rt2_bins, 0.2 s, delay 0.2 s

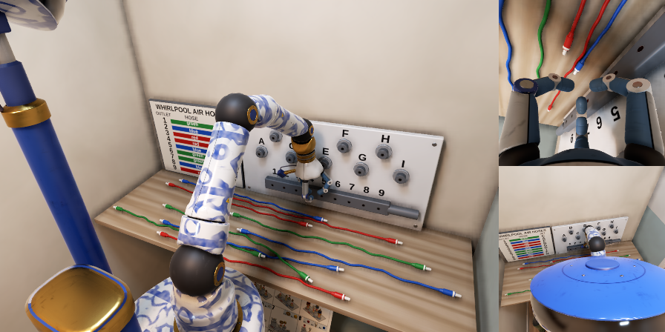R 600 -55 986, 8 -15 -99, 100 1 8, 26, tips 0 -21 133, 18 11 133, -18 10 132. Base. Camera -286 -366 1655, 73 46 -50, 50 -87 -7

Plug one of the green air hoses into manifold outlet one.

0 89 121 131 128 128 115 208 128 128 128 128 128 128 128 128 128 128 128 128
